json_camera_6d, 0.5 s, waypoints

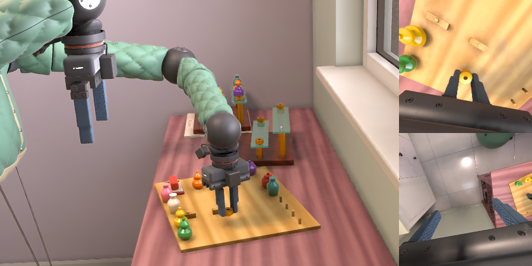R -173 -15 989, 7 95 31, 4 -32 95, 110. L 71 190 1495, 7 95 31, 88 -21 43, 24. Base. Camera 1463, -7 -95 -31
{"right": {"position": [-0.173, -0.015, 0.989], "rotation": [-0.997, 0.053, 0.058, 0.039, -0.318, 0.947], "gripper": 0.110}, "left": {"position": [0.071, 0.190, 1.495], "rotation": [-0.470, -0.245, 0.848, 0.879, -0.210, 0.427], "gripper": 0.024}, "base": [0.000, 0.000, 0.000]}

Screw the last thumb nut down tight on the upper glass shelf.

{"right": {"position": [-0.173, -0.015, 0.989], "rotation": [-0.997, 0.053, 0.059, 0.039, -0.318, 0.947], "gripper": 0.110}, "left": {"position": [0.069, 0.170, 1.489], "rotation": [-0.471, -0.248, 0.847, 0.880, -0.209, 0.428], "gripper": 0.018}, "base": [0.000, 0.000, 0.000]}
